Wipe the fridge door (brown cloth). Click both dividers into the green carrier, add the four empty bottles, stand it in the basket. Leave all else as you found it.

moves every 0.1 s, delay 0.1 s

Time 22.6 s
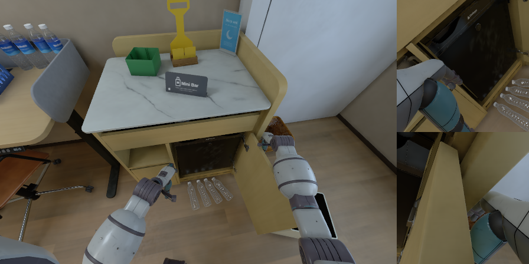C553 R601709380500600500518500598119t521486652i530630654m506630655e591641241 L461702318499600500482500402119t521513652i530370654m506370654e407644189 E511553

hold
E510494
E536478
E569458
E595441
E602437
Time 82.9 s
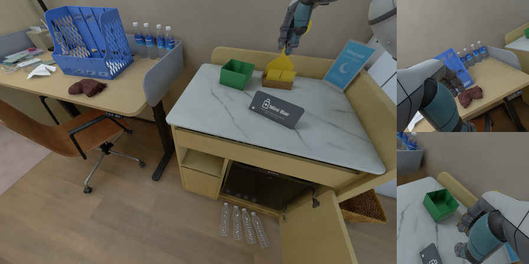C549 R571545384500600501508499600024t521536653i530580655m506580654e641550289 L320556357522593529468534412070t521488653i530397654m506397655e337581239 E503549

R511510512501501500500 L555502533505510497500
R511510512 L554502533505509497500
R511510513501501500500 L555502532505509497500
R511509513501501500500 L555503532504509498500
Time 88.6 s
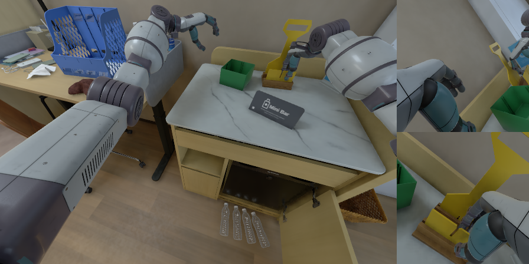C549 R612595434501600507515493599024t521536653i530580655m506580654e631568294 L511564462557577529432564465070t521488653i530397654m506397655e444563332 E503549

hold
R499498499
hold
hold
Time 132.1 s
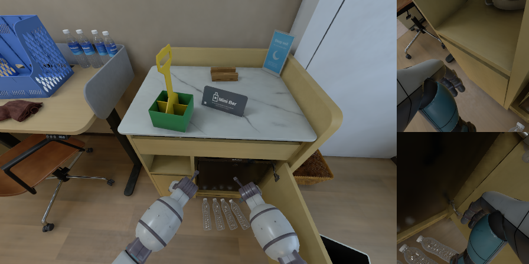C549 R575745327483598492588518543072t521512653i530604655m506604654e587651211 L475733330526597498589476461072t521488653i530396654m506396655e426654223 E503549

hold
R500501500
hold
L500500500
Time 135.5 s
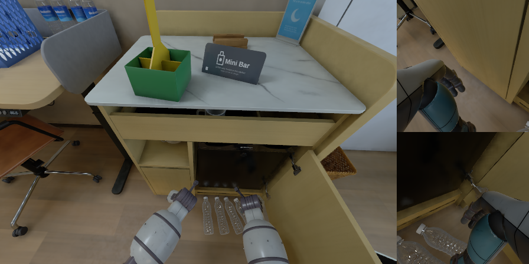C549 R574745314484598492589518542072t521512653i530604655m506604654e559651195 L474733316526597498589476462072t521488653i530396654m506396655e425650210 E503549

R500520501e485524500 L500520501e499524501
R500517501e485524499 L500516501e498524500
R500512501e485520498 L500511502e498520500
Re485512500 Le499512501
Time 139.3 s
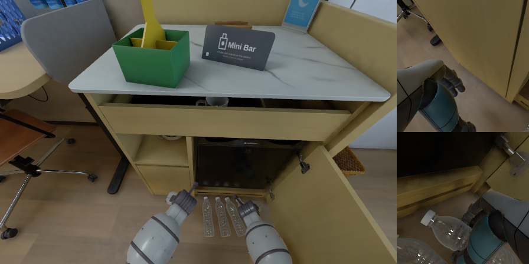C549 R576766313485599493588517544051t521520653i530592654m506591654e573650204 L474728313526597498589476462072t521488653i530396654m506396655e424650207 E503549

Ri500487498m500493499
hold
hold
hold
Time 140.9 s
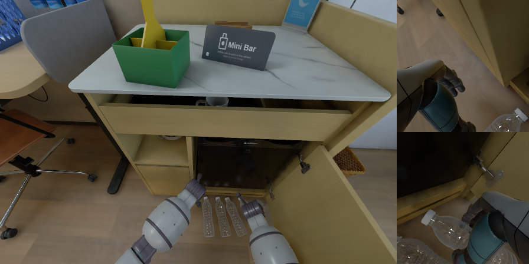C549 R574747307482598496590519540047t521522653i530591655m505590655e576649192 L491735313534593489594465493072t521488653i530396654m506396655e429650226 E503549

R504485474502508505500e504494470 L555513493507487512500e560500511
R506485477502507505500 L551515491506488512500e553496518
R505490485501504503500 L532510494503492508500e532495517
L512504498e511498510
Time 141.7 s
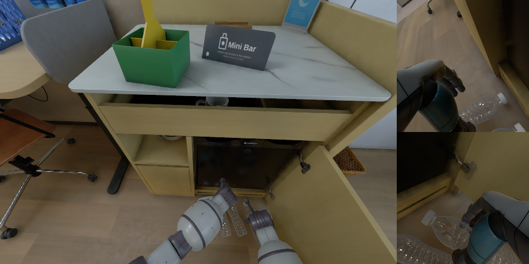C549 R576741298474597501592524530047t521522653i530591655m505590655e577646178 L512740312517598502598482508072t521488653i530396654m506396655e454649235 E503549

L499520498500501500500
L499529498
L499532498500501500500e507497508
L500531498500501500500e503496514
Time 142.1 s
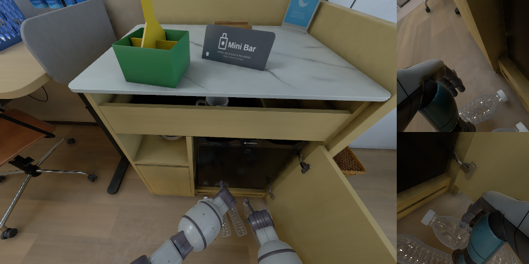C549 R576741297474597501592524530047t521522653i530591655m505590655e577646178 L512749311517598501598483507072t521488653i530396654m506396655e456649236 E503549

L499530498e500495518
L499527498500501500500e500495518
L499521499e500494518
L500516499e501495515
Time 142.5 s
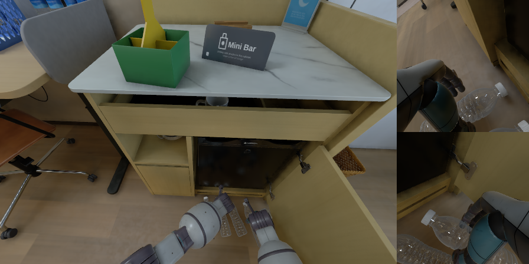C549 R576741297474597501592524530047t521522653i530591655m505590655e577646178 L511761310517599501598483505072t521488653i530396654m506396655e457647243 E503549

L500513500e502495512
L500510500e503497508
hold
L500501500
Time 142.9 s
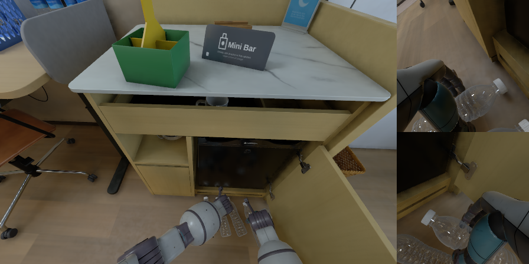C549 R576741297474597501592524530047t521522653i530591655m505590655e577646178 L511766310517599501598483505072t521488653i530396654m506396655e459645248 E503549

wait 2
Rt502517497m501494498 Lt500499500i500502500m500502500
Lt500496500i500505500m500505500
Li500505500m500505500
Lt500496500i500505500m500505500
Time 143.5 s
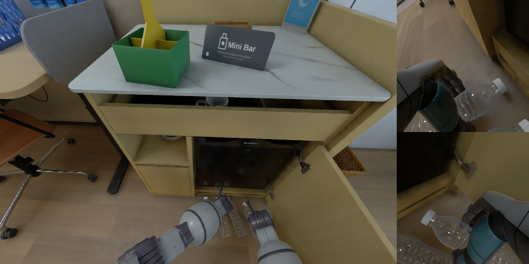C549 R576741298474597501592524530047t522522653i530591655m506590654e577646178 L511766310517599501598483505067t521487654i530399654m506399655e459645248 E503549

Lt500496500i500505500m500505500
Lt500496500i500505500m500505500
Lt500496500i500505500m500505500
Lt500496500i500505500m500505500
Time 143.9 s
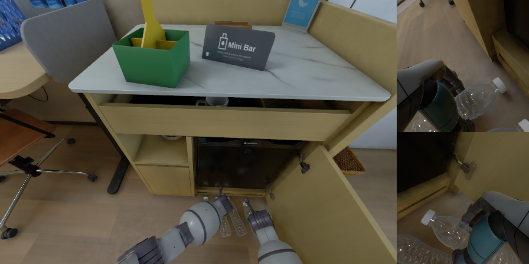C549 R576741298474597501592524530047t522522653i530591655m506590654e577646178 L511766310517599501598483505057t522482654i530405655m506405655e459645248 E503549

Lt500496500i500505500m500505500
Lt500501500i500499500m500505500
Lt500501500i500499500m500505500
Lt500493499i500504499m500501499
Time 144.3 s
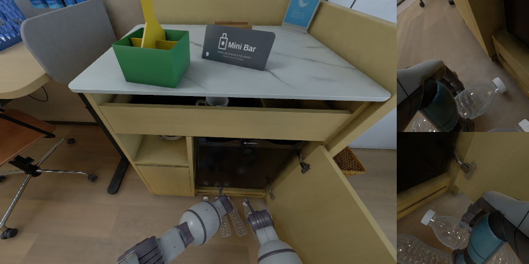C549 R576741298474597501592524530047t522522653i530591655m506590654e577646178 L511766310517599501598483505053t521482654i530407655m506410655e459645248 E503549

Lt501484498i500509499m500502499
Lt501479497i500512498m500504498
Lt501482497
Lt501482497i499513498m500508498
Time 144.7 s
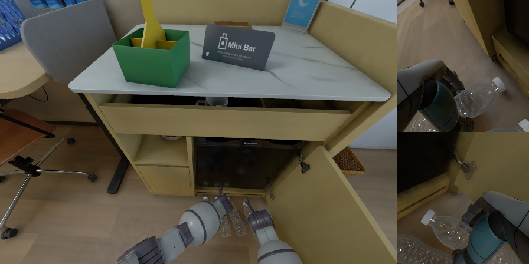C549 R576741298474597501592524530047t522522653i530591655m506590654e577646178 L511766310517599501598483505048t521478653i530409654m506410654e459645248 E503549

hold
hold
R500498500 L500499500
R500495501e490497498 L500496501e504496494
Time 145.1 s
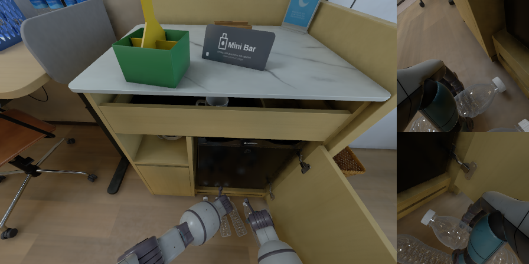C549 R576741298474597501592524530047t522522653i530591655m506590654e577646178 L511766310517599501598483505047t521478653i529409655m505411654e459645248 E503549

R500491501e482494498 L500491502e508491490
R499486501e479488498 L501485502501500500500e511484489
R500482500e481484498 L500481501501500500500e510479490
R500477501501500500500e481480498 L501477501e510476489
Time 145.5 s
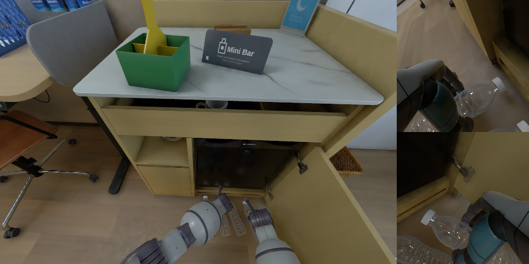C549 R576741300474597501592524530047t522522653i530591655m506590654e571649179 L511766312517598501598483505047t521478653i529409655m505411654e461647247 E503549

R500474500e482479498 L500474500e509476489
R500473500e483479498 L499472501e507476489
R501475500e486479500 L500475500e507475492
R500477500e488479500 L501476501e508475494
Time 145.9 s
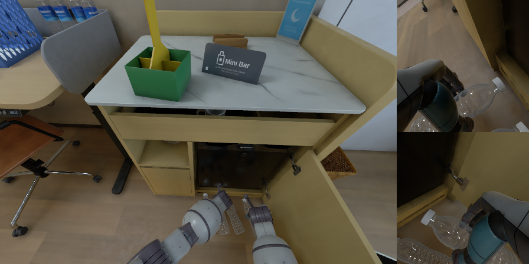C549 R576741303474596502592524531047t522522653i530591655m506590654e565651182 L512766316518598501598482505047t521478653i529409655m505411654e465648246 E503549

R500478500e489479501 L500478500e507475495
R500479501e491479501 L500479500e507475496
R499479500e491480501 L500479500e506476497
R500479500e492480501 L501479500e506477497
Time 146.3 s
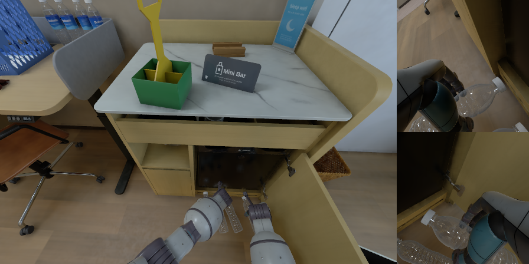C549 R576742307474597502592524531047t522522653i530591655m506590654e560652185 L512767319518598501598482505047t521478653i529409655m505411654e468648247 E503549

R500478500e491480500 L500478500e505478496
R500478500e492480501 L500478500e505478496
R500479499e492480501 L500479500e505477497
R500480500e493480501 L500480500e505477498
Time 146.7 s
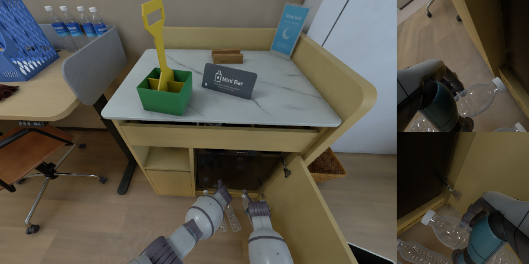C549 R576742309474597502592524531047t522522653i530591655m506590654e557653187 L512767322518598501598482505047t521478653i529409655m505411654e470648248 E503549

R500479500e492480501 L500478500e504478497
R500478500e492480501 L500478500e504478497
R500477500e492480501 L500477500e504478496
R500479500e493480501 L501479500e505478497
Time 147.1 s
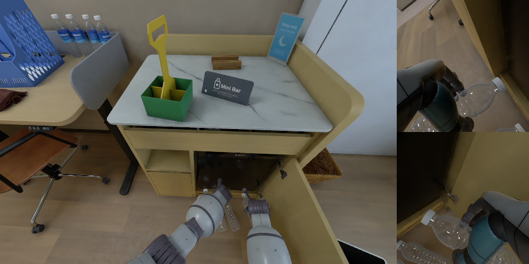C549 R576742311474597502592524531047t522522653i530591655m506590654e554654189 L512767324518598501598482505047t521478653i529409655m505411654e471648249 E503549

R500479500e493480501 L500478500e503479497
R500479500e493480501 L500480500e504478498
R500478500e492480501 L500479500e504478498
R500479500e492480501 L500479500e504478498
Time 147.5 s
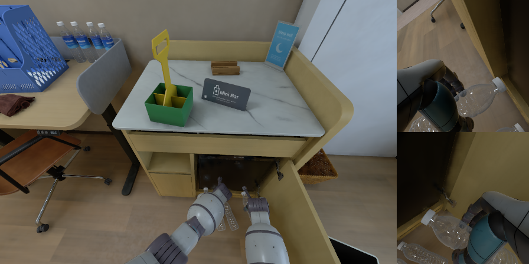C549 R576742314474597502592524531047t522522653i530591655m506590654e551655192 L512768326518598501598482505047t521478653i529409655m505411654e473648250 E503549

R500478500e492480502 L500477501e503479496
R500479500e492480502 L500478500e504478497
R500478500e491479502 L500478499e505477497
R500477500e490478502 L500478499e505476497
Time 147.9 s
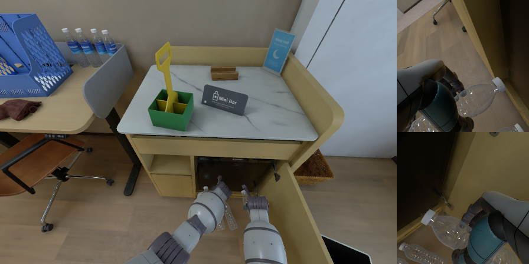C549 R577743316474597502592524531047t522522653i530591655m506590654e548656194 L512767328518598501598482505047t521478653i529409655m505411654e475648251 E503549

R500478499e490478502 L500478500e506475498
R500481498e489478502 L500481499e507474499
R500484499e489478504 L500484498e508473502
R500488498499501500500e489481504 L500488498e509475503
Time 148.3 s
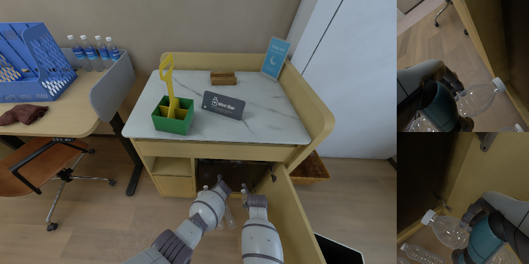C549 R577744318474596502592524531047t522522653i530591655m506590654e544657198 L512769331518598501598482505047t521478653i529409655m505411654e477648253 E503549

R500494497e490487503 L500493497e507484501
R499499497499500499500e491495501 L500499496e505494498
R500500498e494500500 Le501501498
hold
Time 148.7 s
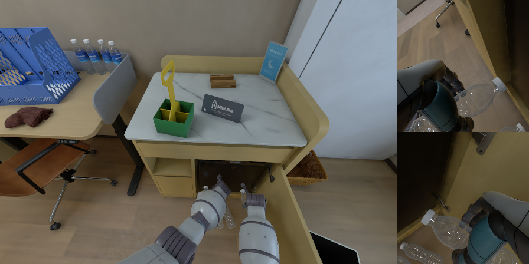C549 R576747319474597501592524530047t522522653i530591655m506590654e540656200 L512772331518598501598482505047t521478653i529409655m505411654e480646255 E503549

hold
hold
R500497501501499501500 L499497501
R500485503504497501500e518500487 L493485501500502498500e480511483
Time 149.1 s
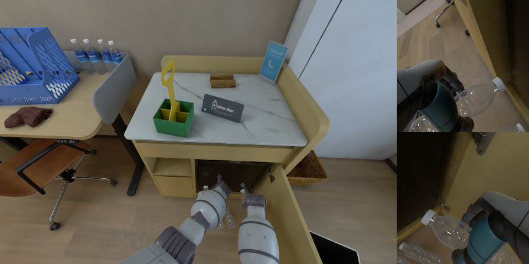C549 R577747318474597501592524530047t522522653i530591655m506590654e540656200 L512772331517598501598483505047t521478653i529409655m505411654e480646255 E503549

R500472504507494502500e537499475 L487472501501504497500e459519472
R499462504509492503500e552497469 L483462500502506495500t500483497e444521472
R498456504511490504500e565492466 L483455500502508494500e436517477
R497450506513489505500e579486468 L480449499502509493500e436512476
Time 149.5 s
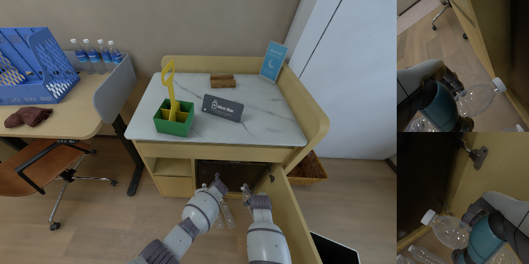C549 R576735320472596508589523540047t522522653i530591655m506590654e552656193 L508760332522598502598478499047t521478653i529410655m505411654e467652246 E503549

R497448505513489506500e574483471 L479447498502510492500e442509474
R495448503513489507500e555483474 L479446498502510491500e449505474
R494449502513489507500 L479446497503510491500e448502479
R494448502514489507500 L478445497503510490500e439496490
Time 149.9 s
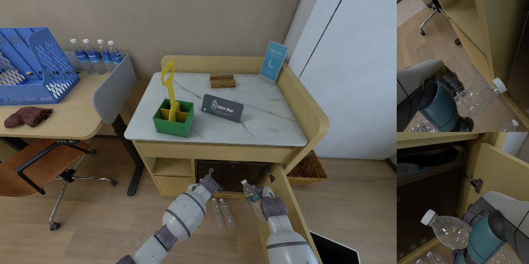C549 R574715322463591520580520557047t522522653i530591655m506590654e578650181 L500738331532595502594469485047t521478653i529410655m505411654e444656236 E503549

R493448502514489508500 L479446495503510490500e445495487
R492449500513490509500 L479446494503511490500
R491450499512491510500 L481446491504511489500
R489449498512491510500 L480445492505511489500
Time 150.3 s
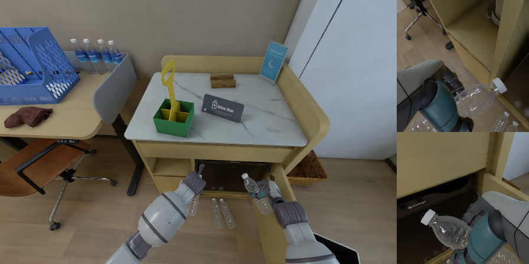C549 R571694322451582529569516570047t522522653i530591655m506590654e591644173 L492717328544590502586458471047t521478653i529410655m505411654e423654229 E503549

R487450498512491510500 L480446491505511489500e454488484
R487451497511492511500 L480446492506511488500e452485486
R486452497510493511500 L480447491506511488500e452483485
R485452497509493512500 L480446492507511488500e454481484
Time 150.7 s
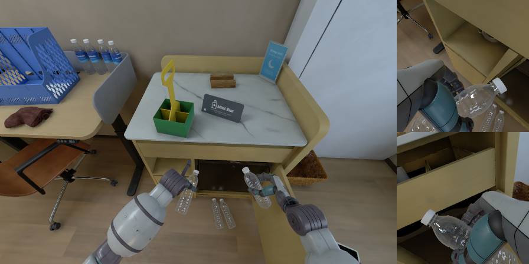C549 R565674321437570535559513580047t522522653i530591655m506590654e603636167 L485695324558582501573449455047t521478653i529410655m505411654e405650222 E503549

R483452498508494512500 L480446493508510488500e455479485
R484452499506494512500 L479446494508510488500
R483453501505494511500 L479446496508509488500
R484452503503494511500e530485513 L478446499509508489500
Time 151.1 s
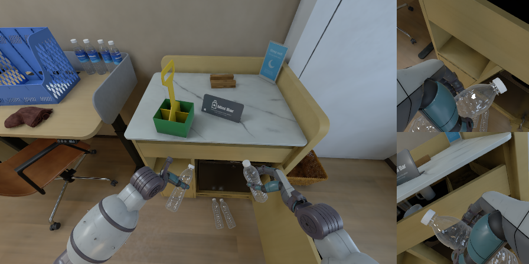C549 R558654321425556535550513586047t522522653i530591655m506590654e612630166 L478673321569572501558445440047t521478653i529410655m505411654e387642216 E503549

R484453505502495511500e532485519 L478446502509507489500
R485452507501495510500 L477447504510507489500
R484453510500495509500 L477448506510506490500
R485453513500495508500 L477448508510505490500e467470493
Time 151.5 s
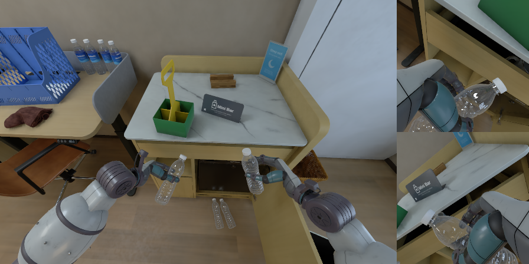C549 R551634322415544531542518589047t522522653i530591655m506590654e624625173 L469651322579561502543446427047t520478653i529410655m505411654e372632212 E503549

R485454516499496508500 L477448511510504491500e470471495
R485455518499497508500t503517498m500494498 L476449514511503491500e473473496
R484456520499498507500 L477451516511503492500e478478497
R483457522500498506500 L477452518511502492500
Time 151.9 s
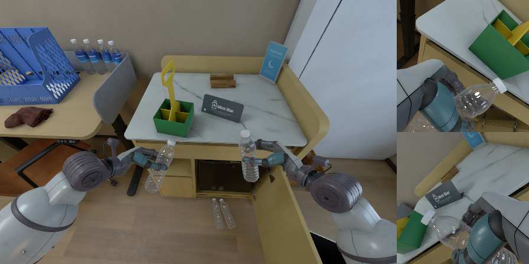C549 R545616329410535526535523591047t522522653i530591655m506589654e628626187 L460630327586551506533453418047t520478653i529410655m505411654e360620210 E503549

R481458524500499506500 L477451521511501492500
R480461525501501506500 L477453523511501492500
R478462526502502506500 L478454525511501493500
R476464526503503505500t500518497 L479454526511500493500
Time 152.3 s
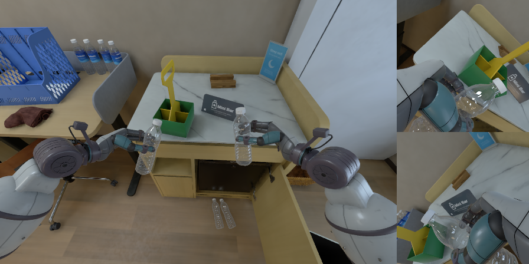C549 R537599338407527526533526591047t523522653i530591655m506589654e625631206 L452610335590542510527463411047t520478653i529410655m505411654e353614210 E503549

R474466527505505505500 L480455528511500493500t502483498m500506499
R472468527506507504500 L481456530511500493500
R469470527507508504500 L482457533512499493500
R467472527509508504500 L485458535512499492500
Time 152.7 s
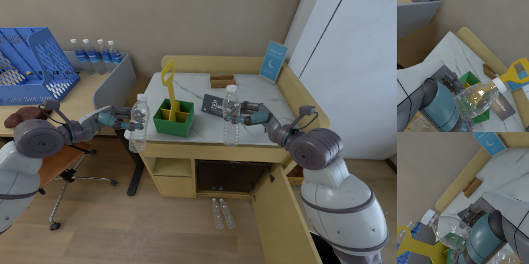C549 R526585350408519534537522590047t522522653i530591655m506589654e612640225 L444591347594532515524475406047t521478653i529410655m505411655e351611216 E503549

R465475526510509504500 L489460537512499492500
R465477526511510504500 L493463540512499491500
R463478526512511503500e431516522 L500467543513500490500
R462479526513512503500e449508522 L508472545513500488500
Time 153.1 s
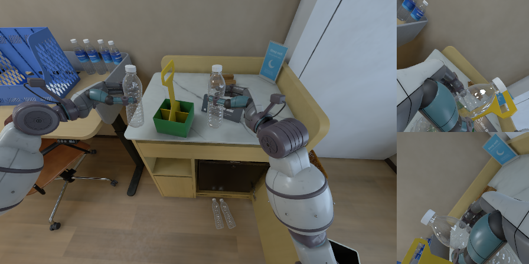C549 R512574361412509547547511587047t522522653i530591655m506589654e588649238 L440575363596518520522489403047t521478653i529410655m505411655e353613228 E503549

R462481525512511503500e468500525 L520480546512501487500
R464485524511510502500e480496526 L529489543511501486500
R468492522508506501500e491493526 L534497532508501490500
R472500519505503501500e501491524 L534503519504500494500
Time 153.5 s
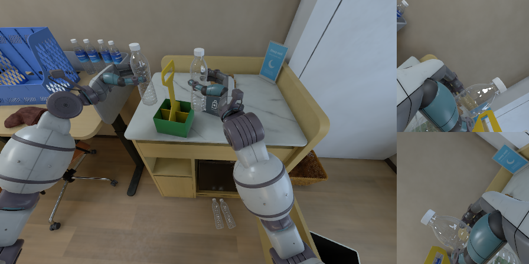C549 R497566371420498559559499580047t522522653i530591655m506589654e572650249 L448566380598498518519502402047t521478653i529410655m505411655e367623246 E503549

R476504517e506490523 L532505509
R480505514e506491520 L528506504
R489503509e504494513 L517504502
Re502497505 L507502501
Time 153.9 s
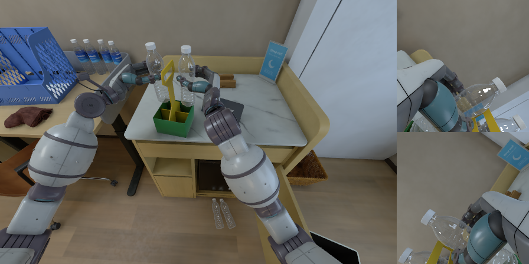C549 R488567378420495560560497580047t522522653i530591655m506589654e573646258 L460568384598495518518503402047t521478653i529410655m505411655e377628254 E503549

hold
hold
hold
hold
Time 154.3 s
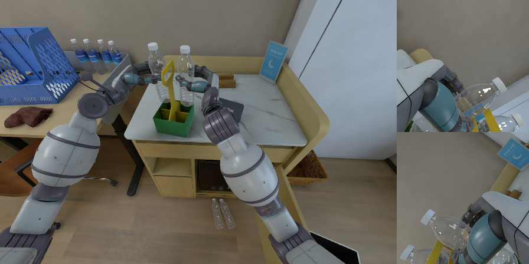C549 R488567378420496560560498580047t522522653i530591655m506589654e574645259 L461568384598495519519503402047t521478653i529410655m505411655e378629255 E503549

R494504503499500499500e505496506 L504506500500500501500
R489508504498501499500e509492512 L508511499
R488511505498501498500 L508514499500501501500
R491511504 L505513499500501501500
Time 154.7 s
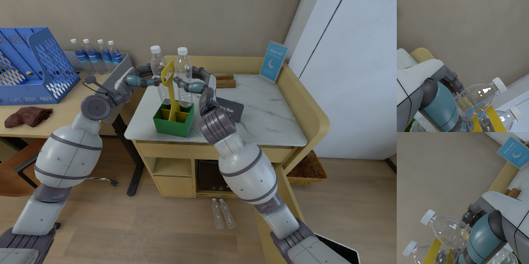C549 R485569379421497561561498579047t522522653i530591655m506589654e575644262 L463571384598496519519503402047t521478653i529410655m505411655e379630254 E503549

R494512502499500499500 L502512500
R497513500 L501513500
R500516500e502504490 L500517500
R501520500e503505488 L500521499
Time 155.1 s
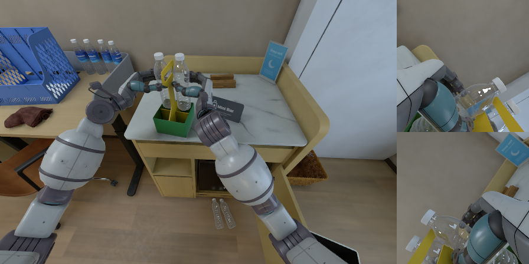C549 R483574380421499561561498579047t522522653i530591655m506589654e574645261 L464576384598497518518503402047t521478653i529410655m505411655e380631253 E503549

R500526500e502507484 L500526500
R500530500e499508480 L500529500
R500531500e498508479 L500530500
R500531499e498508480 L500529500
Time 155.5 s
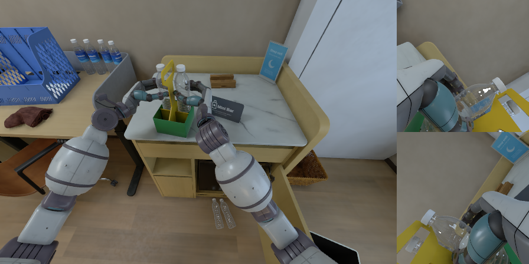C549 R483585380421499561561498579047t522522653i530591655m506589654e575647255 L464587384598497518518503402047t521478653i529410655m505411655e381633248 E503549

R500525499e498506484 L500523500
R500516500 L500516500
R500508500
hold
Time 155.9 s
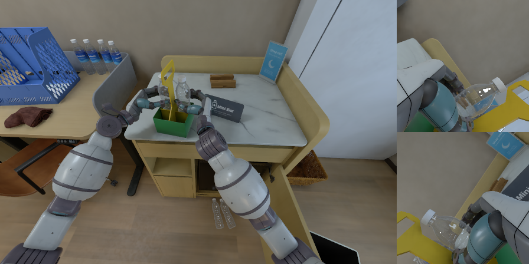C549 R483594380421499561561498579047t522522653i530591655m506589654e574649248 L464595384598496518518503402047t521478653i529410655m505411655e384636245 E503549

Rt500517497m500495499
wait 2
Rt500509499i500494499m500497499 Lt500491499i500506499m500503499
Rt500499500i500499500m500499500 Lt499500500i500501500m500501500
Ri500501500m500501500 Lt500501500i500499500m500499500
hold
Rt499500500i500501500m500501500 Lt500500499i500499500m500499500
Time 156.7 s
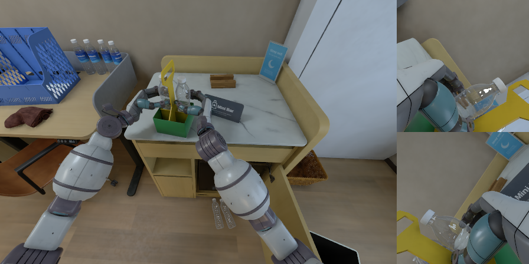C549 R483594380421499561561498579051t523520653i530592655m506591654e574650248 L464595384598497518518503402051t521480654i530408655m505410655e384637245 E503549

Rt500499500i500501500m500501500 L500501500t500500499i500499500m500499500
Rt500496500i500505500m500505500 Lt500504500i500495500m500495500
Rt499492500i500509500m500511500 Lt500507500i500491499m500489499
Rt499491500
